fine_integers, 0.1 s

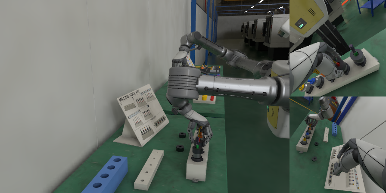R 587 -388 354, 0 0 -100, 40 92 0, 8, tips 17 34 123, 18 68 124, 7 47 80, -11 43 71. L 427 57 128, 0 0 -100, 100 6 0, 36, tips 14 -24 134, 26 -77 135, 6 -75 135, -11 -46 60. Base. Camera 341 1155 627, 29 -92 -25, -96 -29 -2
58702,-38848,35447,-6418,-30752,-35,781,1683,3354,12262,1815,6834,12402,718,4675,8001,-1053,4323,7104,42660,5655,12849,21559,22826,-51,3572,1422,-2405,13404,2590,-7655,13499,642,-7540,13468,-1096,-4617,6029,0,0,0

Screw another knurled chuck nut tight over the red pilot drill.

58685,-38831,35458,-6417,-30756,-31,792,1728,3342,12263,1756,6846,12393,714,4692,7985,-1054,4331,7078,42570,5874,12797,20759,23575,-48,1897,1722,-5205,12604,2390,-6455,13199,642,-6440,13068,-1096,-4417,6729,7,-5,-1
